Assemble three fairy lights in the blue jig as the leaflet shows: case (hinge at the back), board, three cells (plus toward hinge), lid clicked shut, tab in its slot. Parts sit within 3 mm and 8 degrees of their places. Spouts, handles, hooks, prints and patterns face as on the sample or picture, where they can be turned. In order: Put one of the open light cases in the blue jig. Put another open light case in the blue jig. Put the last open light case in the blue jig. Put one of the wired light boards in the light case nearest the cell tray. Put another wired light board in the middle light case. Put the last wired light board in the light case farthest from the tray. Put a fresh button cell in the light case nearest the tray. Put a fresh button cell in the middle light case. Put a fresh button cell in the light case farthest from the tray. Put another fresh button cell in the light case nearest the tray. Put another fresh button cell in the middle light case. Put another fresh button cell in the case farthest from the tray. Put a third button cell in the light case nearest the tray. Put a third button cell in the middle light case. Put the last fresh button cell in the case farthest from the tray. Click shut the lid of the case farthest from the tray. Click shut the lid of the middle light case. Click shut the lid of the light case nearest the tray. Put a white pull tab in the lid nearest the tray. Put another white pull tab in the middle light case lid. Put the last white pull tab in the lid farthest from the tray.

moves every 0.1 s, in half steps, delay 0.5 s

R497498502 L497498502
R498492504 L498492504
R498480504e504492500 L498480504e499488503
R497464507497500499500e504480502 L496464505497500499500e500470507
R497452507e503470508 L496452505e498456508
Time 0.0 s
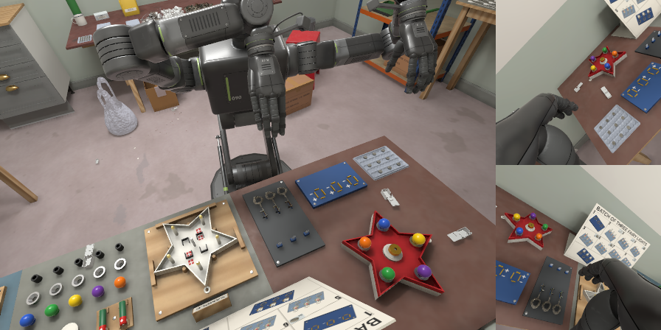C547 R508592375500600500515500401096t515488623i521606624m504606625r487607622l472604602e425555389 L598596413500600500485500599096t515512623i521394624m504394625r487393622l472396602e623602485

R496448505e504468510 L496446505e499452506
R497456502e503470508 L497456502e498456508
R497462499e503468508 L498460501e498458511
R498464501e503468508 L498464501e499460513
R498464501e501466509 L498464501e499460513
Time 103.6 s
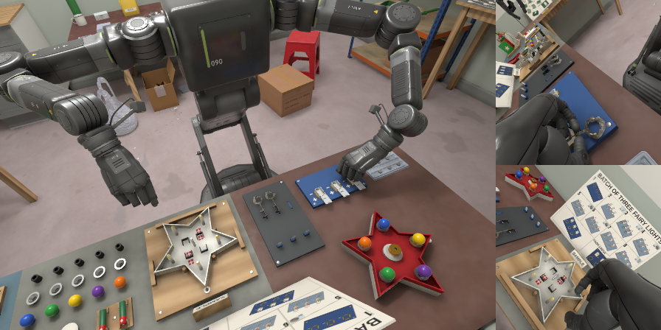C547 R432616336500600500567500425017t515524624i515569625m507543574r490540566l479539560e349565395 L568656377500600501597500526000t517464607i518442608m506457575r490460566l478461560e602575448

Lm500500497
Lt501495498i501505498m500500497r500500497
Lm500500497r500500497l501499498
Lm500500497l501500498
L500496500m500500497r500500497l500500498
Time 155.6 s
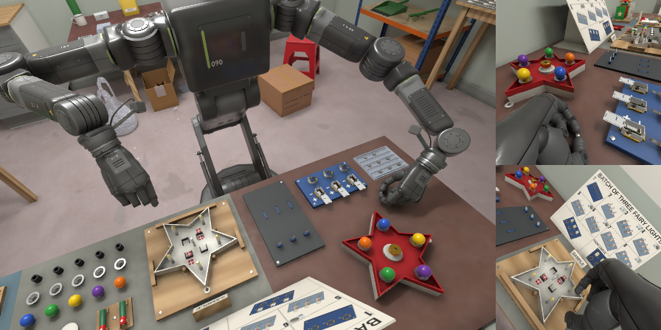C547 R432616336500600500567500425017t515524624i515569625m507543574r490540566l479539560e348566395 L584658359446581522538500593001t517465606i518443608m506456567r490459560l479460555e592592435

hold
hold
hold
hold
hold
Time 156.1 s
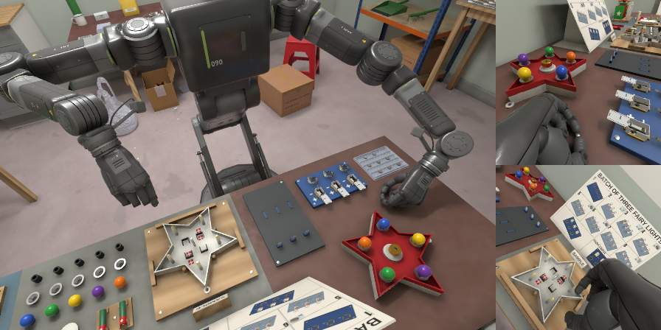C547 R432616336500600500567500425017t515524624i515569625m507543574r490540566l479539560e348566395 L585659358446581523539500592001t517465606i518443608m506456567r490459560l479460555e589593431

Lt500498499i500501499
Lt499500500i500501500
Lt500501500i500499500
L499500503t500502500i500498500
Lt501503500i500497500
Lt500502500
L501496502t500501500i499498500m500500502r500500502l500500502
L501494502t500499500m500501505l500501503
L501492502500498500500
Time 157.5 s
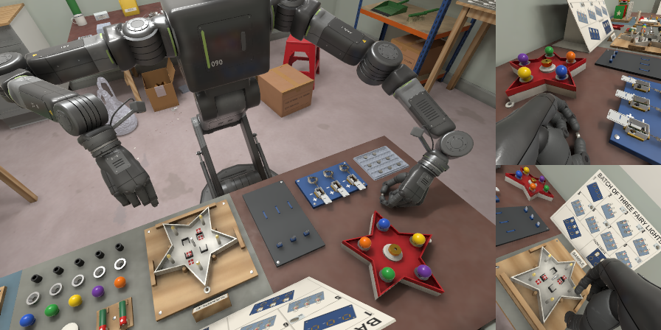C547 R432616336500600500567500425017t515524624i515569625m507543574r490540566l479539560e348566395 L585659358446581523539500592005t517468606i518440608m506456569r490459561l478460556e589593431

L503494508500462496500r500500502
L500496507500462496500
L502498506500462496500r500501501
L502496506500462496500
L502496506501460494500
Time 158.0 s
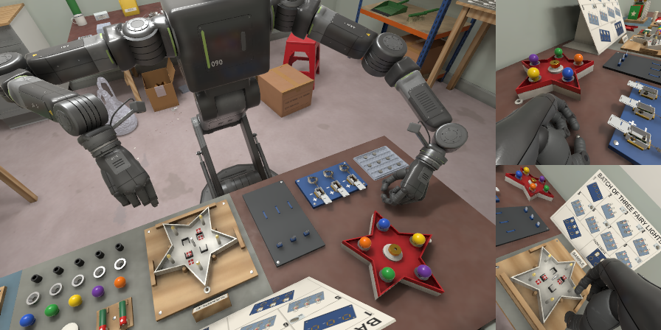C547 R432616336500600500567500425017t515524624i515569625m507543574r490540566l479539560e348566395 L585657358444582515526500597004t517467606i518439608m507457573r490459564l478461559e596591441

L502496506501460494500
L500496504500466496500
L501496502499478498500
L500498500501484497500
L501498502501486497500
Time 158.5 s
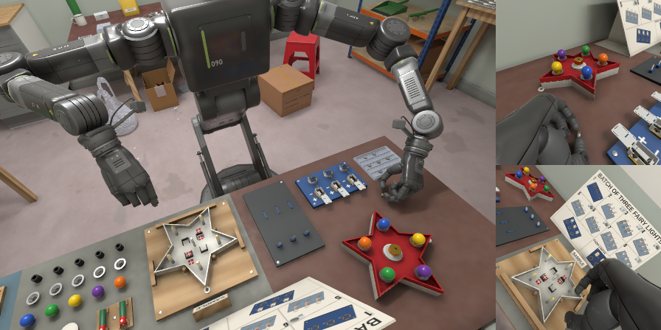C547 R432616336500600500567500425017t515524624i515569625m507543574r490540566l479539560e348566395 L586657359446584495491500600004t517467606i518439608m507457574r490460566l478461559e602586456

L501498502502486499500e500466486
L499498503502486499500e500474488
L495498503500486500500
L498498504500484500500e502524522
L505500504502480499500
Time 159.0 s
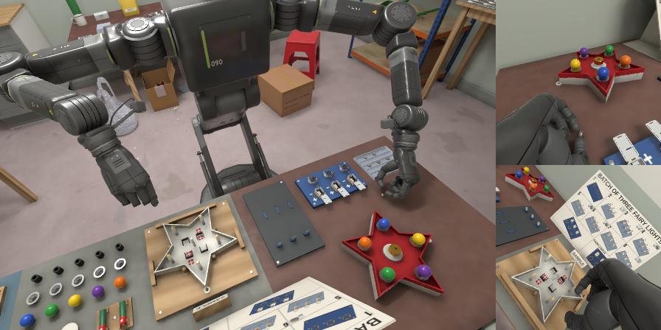C547 R432616336500600500567500425017t515524624i515569625m507543574r490540566l479539560e348566395 L586656360453586482465500594004t517467606i518439608m507457574r490460566l478461559e605576458

L504496500501480497500
L502498503502474496500
L500496504502468496500
L500496504502462496500
L501496502502460496500
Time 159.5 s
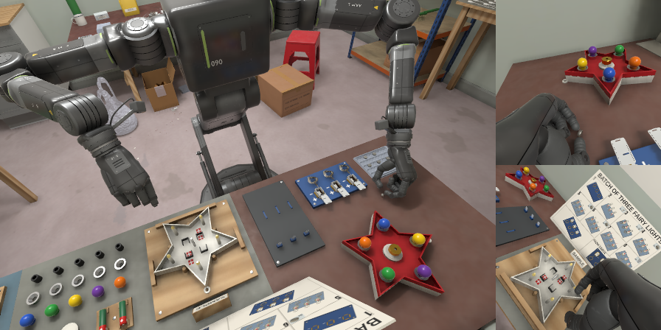C547 R432616336500600500567500425017t515524624i515569625m507543574r490540566l479539560e349566395 L586656360456587477453500588004t517467606i518439608m507457574r490460566l478461559e605574459

L501496502502462496500
L499496503503462498500
L499496503503464498500e493510478
L499498503503468498500
L498498501503474498500
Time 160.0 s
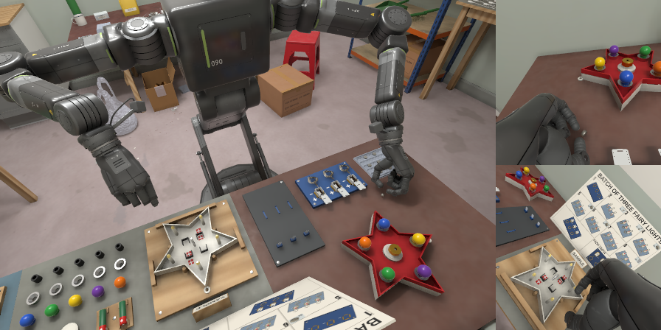C547 R432616336500600500567500425017t515524624i515569625m507543574r490540566l479539560e348565395 L587656361466589468432500573004t517467606i518439608m507457574r490460566l478461559e605582464

L499500503502482499500
L500498500502492499500
hold
L501498502500500500500
L501500502
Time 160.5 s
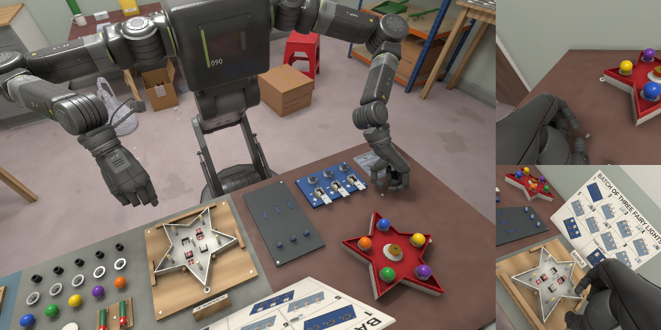C547 R432616336500600500567500425017t515524624i515569625m507543574r490540566l479539560e348565395 L588655361480590461411500546004t517467606i518439608m507457574r490460566l478461559e603586460

hold
hold
Li500501499
L498500497t500499500i500502499l501500500
L496502490t501497499i501503498m500500498r500500498l501500499
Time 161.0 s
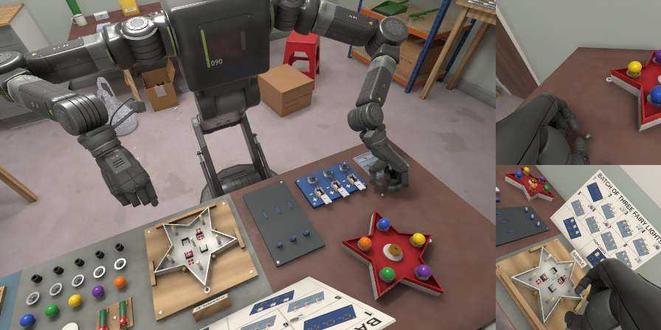C547 R432616336500600500567500425017t515524624i515569625m507543574r490540566l479539560e349565395 L587655361484591461408500539004t517467606i518439608m507457574r490460566l478461559e602587458

L493506485500498500500t500499500i500501500m499500500r501500500l501500500
L493508485t500498499i500502499m500500499r500500499l500500499
L496508490m500500497r500499498l500499498
L500506496r500500497l500500497
L499506498t500501501i500499501m500500502r500500501l500500502
L498504501t500499500i500501500m500500502r500500501l500500501
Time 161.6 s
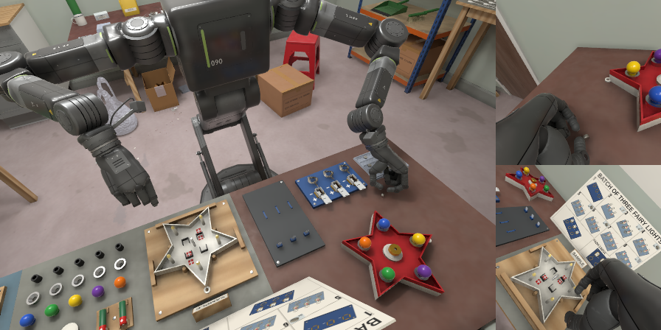C547 R432616336500600500567500425017t515524624i515569625m507543574r490540566l479539560e348565395 L587656360484591461408500539002t518466606i518441607m507457574r490460566l479461559e602588458

L499502503t500500501i500499501m500500503r500500503l500500503
L501500502
hold
hold
Lt500498500i500502500
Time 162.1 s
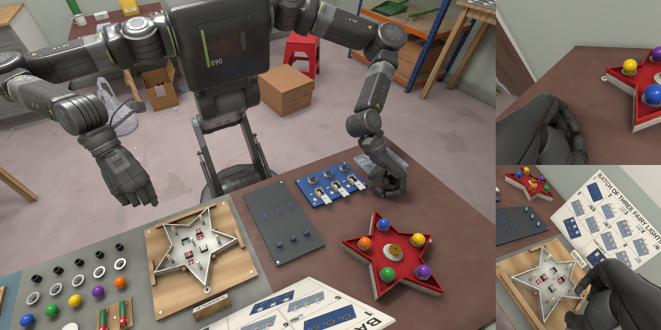C547 R432616336500600500567500425017t515524624i515569625m507543574r490540566l479539560e348565395 L586658357484591461408500538000t518464606i518442607m506457572r490460564l479461558e601590455

Lt500496500i500505500
hold
Lt500497500i501505500
Lt500501500i500501500
L501498502t500499498i500502498m500499498r500500498l501500498
L501494502m500500497r500500497
L500486500t500497499i500503499m500500497l501500497
L500476500m500500497r500500497
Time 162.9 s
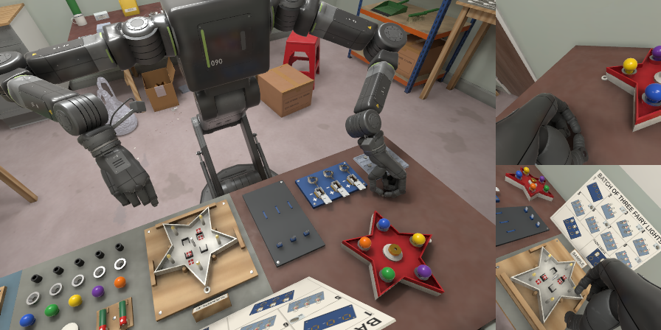C547 R432616336500600500567500425017t515524624i515569625m507543574r490540566l479539560e348565395 L586658358484591461408500538000t518461606i519445608m507457574r490460566l478461560e601590455

L498466504500502500500l500500498
L494462506499506498500m500500498r500499498l500499498e510476508
L489470512498516497500
L480482517497526495500
L474490523496532493500
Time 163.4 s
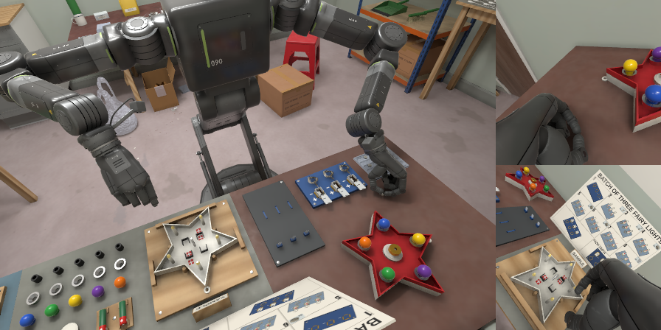C547 R432616336500600500567500425017t515524624i515569625m507543574r490540566l479539560e348565395 L586657358484591461408500538000t517462606i519446608m507457571r490460564l479461558e601589455

L472494527494534494500
L472496527494536494500
L472496527492536495500
L473496524492536495500
L473498524492536495500
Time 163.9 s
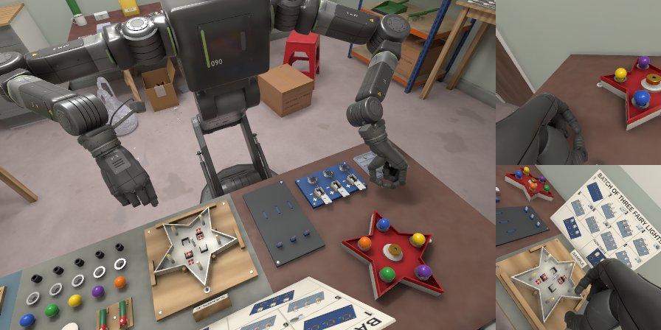C547 R432616336500600500567500425017t515524624i515569625m507543574r490540566l479539560e349565395 L584650360482591461412503548000t517462607i519446609m507457569r490459561l479460555e603585459

L474500523492534495500
L478502521493530497500
L485502514494520499500
L493504507497510499500
L498502504498504501500
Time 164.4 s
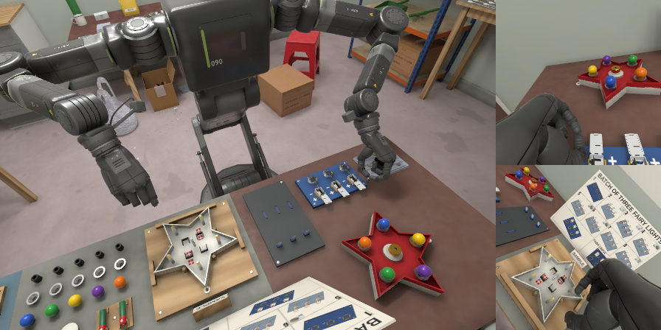C547 R432616336500600500567500425017t515524624i515569625m507543574r490540566l479539560e348565395 L576649367475590463433511573000t517462607i519446609m507457569r490459561l479460555e605583469

hold
L502500499
hold
hold
hold
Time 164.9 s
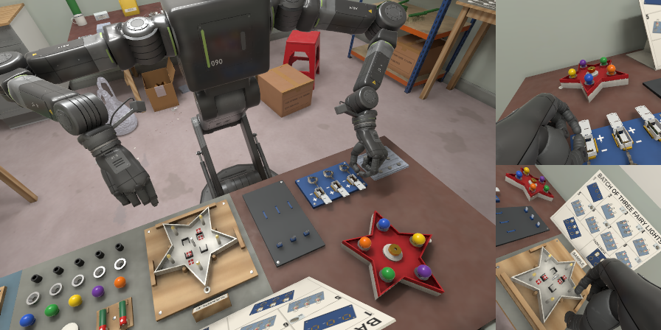C547 R432616336500600500567500425017t515524624i515569625m507543574r490540566l479539560e348565395 L571649371469588465451517585000t517462607i519446609m507457569r490459561l479460555e605582475

hold
hold
L502498499
L501498497
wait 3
L492502498
L485506495
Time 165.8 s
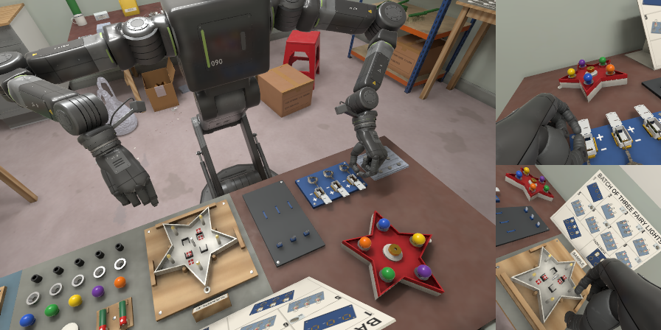C547 R432616336500600500567500425017t515524624i515569625m507543574r490540566l479539560e348565395 L570650371469588465451517586000t517462607i519446609m507457569r490459561l479460555e605582475

L485510495500502500500
L490512495e499504487
L494512499
L497508499
L500508500
L500506500
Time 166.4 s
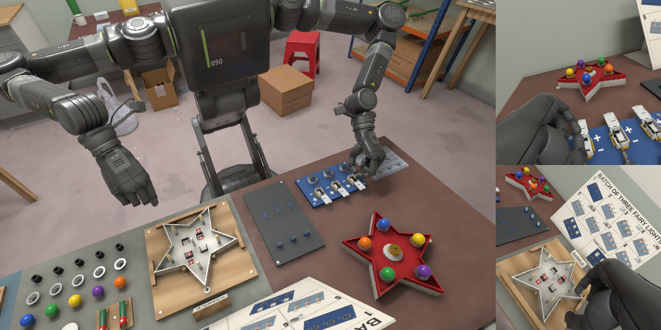C547 R432616336500600500567500425017t515524624i515569625m507543574r490540566l479539560e348565395 L569650370469588465451517586000t517462607i519446609m507457569r490459561l479460555e605583474

L500504500
L500502500
hold
hold
Lt500499499i500501499
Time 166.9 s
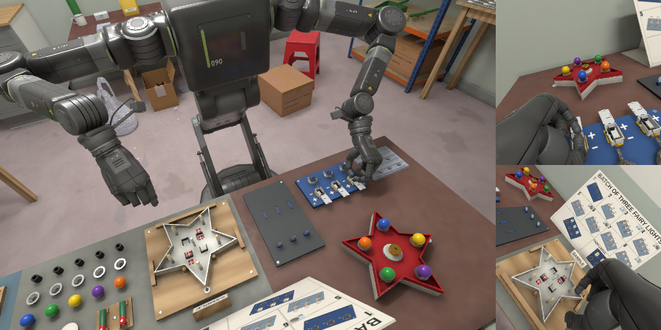C547 R432616336500600500567500425017t515524624i515569625m507543574r490540566l479539560e348565395 L567653370468588465452517586000t517462607i519446609m507457569r490459561l479460555e605584472

Lt500501500i500501500
Li500499500
Lt500502500i500498500
hold
hold
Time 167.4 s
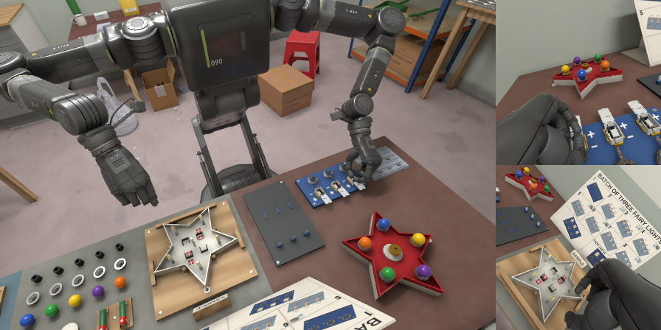C547 R432616336500600500567500425017t515524624i515569625m507543574r490540566l479539560e348565395 L567654370468588465452517586000t517462607i519446609m507457569r490459561l479460555e605584472

Lt500502501
L500496500
L503490501
L508484502i500499500
L514482503t500499500m500500502r500500502l500500502
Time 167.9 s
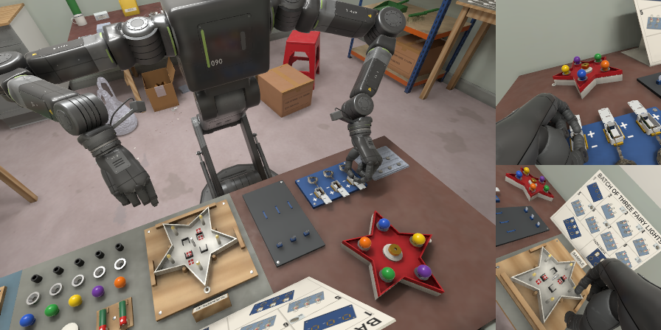C547 R432616336500600500567500425017t515524624i515569625m507543574r490540566l479539560e348565395 L567654370468588465452517586000t518463606i519445609m507457569r490459561l479460555e605584472

L517482504m500501503r500501503l500501503
L515486505t500498499m500500504
L507492503i500500499m500500504r500500502l500501502
Lr500500502
Ll500500501
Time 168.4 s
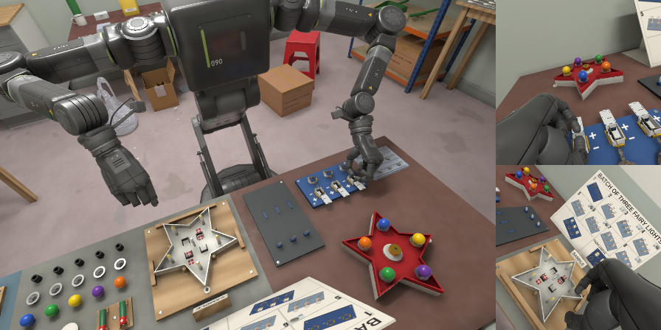C547 R432616336500600500567500425017t515524624i515569625m507543574r490540566l479539560e348565395 L568652370468588465452517586000t518465607i519444609m507457569r490459561l479460555e605583472

Ll500500501
hold
hold
hold
Le496516509
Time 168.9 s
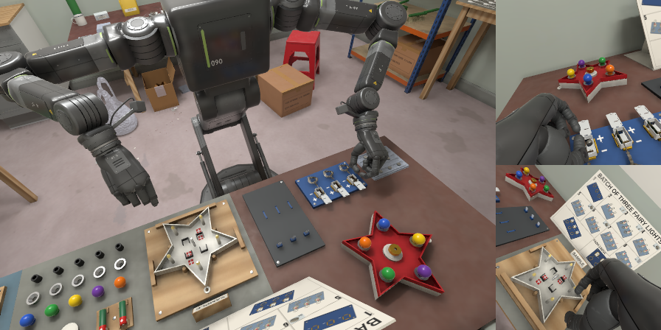C547 R432616336500600500567500425017t515524624i515569625m507543574r490540566l479539560e348565395 L571649371468588465452517586000t518463606i519443608m507457574r491460566l479461559e605581474

Le493528516
Le492532517
Le491530515
Le491530515
Le490532514
Le488534515
Le485534514
Le485534514
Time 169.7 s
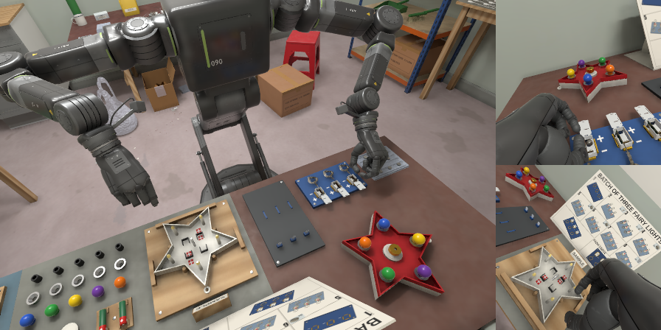C547 R432616336500600500567500425017t515524624i515569625m507543574r490540566l479539560e348565395 L571649371468588465452517586000t518463606i519443608m507457574r491460566l478461559e604586477

Le482538513
Le481540514
Le475544513
Le472548513
Le470550512
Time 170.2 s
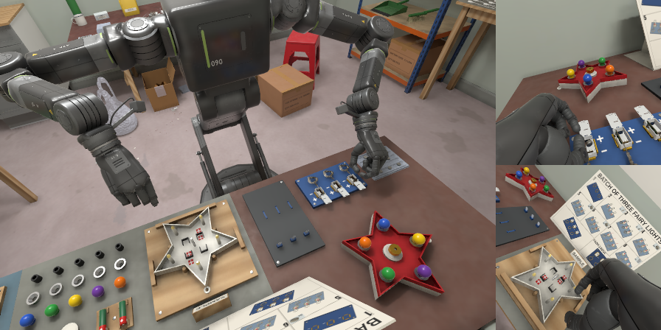C547 R432616336500600500567500425017t515524624i515569625m507543574r490540566l479539560e348565395 L571649371468588465452517586000t518463606i519443608m507457574r491460566l478461559e601594481

Lt500501500i500499500e466552510
L500496500t500505500i499496500e471540506
L501492502501502497500e483522503
L505488504501506497500
L509488506502514496500
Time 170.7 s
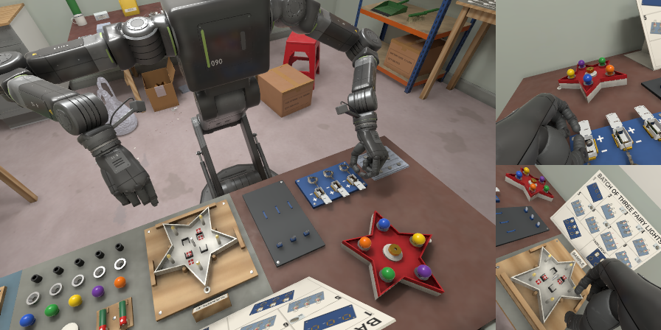C547 R432616336500600500567500425017t515524624i515569625m507543574r490540566l479539560e348565395 L571649371468588465452517586000t518463606i519443608m507457574r491460566l478461559e596605485

L514492510504524495500
L517498515506530494500
L521502518506534491500
L522502519506536491500
L522502519504538491500
